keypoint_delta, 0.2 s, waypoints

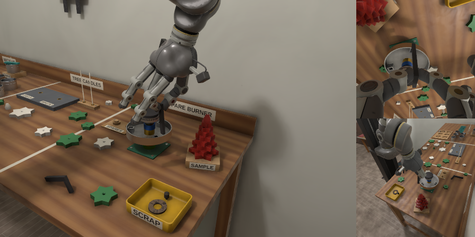R -32 258 625, -26 95 18, -75 -8 -65, 1, tips 0 -13 175, 30 95 176, 0 11 177, -30 95 176. Camera 1239, 2 43 90, 100 -5 0

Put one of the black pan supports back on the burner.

R494505495493489529496489539t500521490i500500499m500466481r500500500
